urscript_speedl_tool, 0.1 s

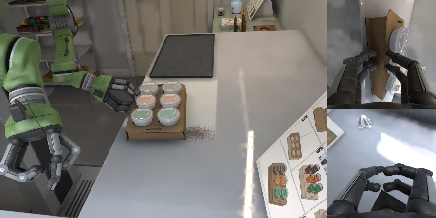R -239 365 321, 24 71 -66, -94 0 -34, 0, tips 0 0 147, 18 11 108, -18 11 108, -18 -11 108. L -155 508 807, 86 50 -7, 50 -87 -4, 20, tips 18 18 146, 18 -18 146, -18 -18 146, -18 18 146. Base. Camera 545, -5 56 82, 100 9 0

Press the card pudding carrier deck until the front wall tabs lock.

speedl(in_tool([0.000, 0.000, 0.000, 0.00, 0.00, 0.00]), a=5) # right
rq_move(255) # right
set_thumb([0.000, 0.000, 0.000]) # right
set_index([0.000, 0.000, 0.000]) # right
set_middle([0.000, 0.000, 0.000]) # right
set_ring([0.000, 0.000, 0.000]) # right
speedl(in_tool([-0.005, 0.015, -0.030, 0.00, 0.00, 0.00]), a=5) # left
rq_move(234) # left
set_thumb([0.000, -0.029, -0.012]) # left
set_index([0.000, 0.050, -0.020]) # left
set_middle([0.000, 0.050, -0.020]) # left
set_ring([0.000, -0.035, -0.012]) # left
set_base([0.000, 0.000, 0.00])
